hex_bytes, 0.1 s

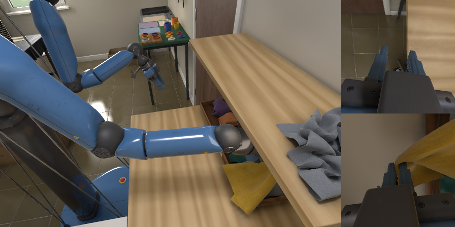R 311 491 364, 86 49 13, -49 87 -7, 9. L -90 528 865, 47 88 -2, -4 0 -100, 38. Base. Camera 668, -5 65 76, 100 8 0

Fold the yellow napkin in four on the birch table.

7FE7EA77A8A87FF801F0580080080080080080097A800800800
